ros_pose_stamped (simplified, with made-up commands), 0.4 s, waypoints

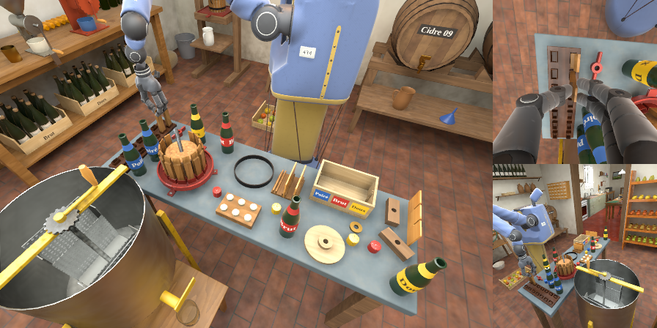R 369 -705 148, 1 4 -100, 26 96 4, 4, tips 0 -15 177, 15 12 179, -15 12 179. Base. Camera 1216 -144 824, -65 -10 -75, -17 99 1
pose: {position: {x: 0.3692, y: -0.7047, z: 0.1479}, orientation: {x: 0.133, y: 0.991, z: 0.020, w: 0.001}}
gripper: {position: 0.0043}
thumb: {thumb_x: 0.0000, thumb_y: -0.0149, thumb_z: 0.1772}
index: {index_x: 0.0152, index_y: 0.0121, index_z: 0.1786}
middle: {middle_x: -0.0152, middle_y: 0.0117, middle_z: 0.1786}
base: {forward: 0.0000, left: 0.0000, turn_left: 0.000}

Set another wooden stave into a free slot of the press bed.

pose: {position: {x: 0.3694, y: -0.7051, z: 0.1609}, orientation: {x: 0.133, y: 0.991, z: 0.020, w: 0.000}}
gripper: {position: 0.0000}
thumb: {thumb_x: 0.0000, thumb_y: -0.0052, thumb_z: 0.1733}
index: {index_x: 0.0152, index_y: 0.0055, index_z: 0.1760}
middle: {middle_x: -0.0152, middle_y: 0.0075, middle_z: 0.1759}
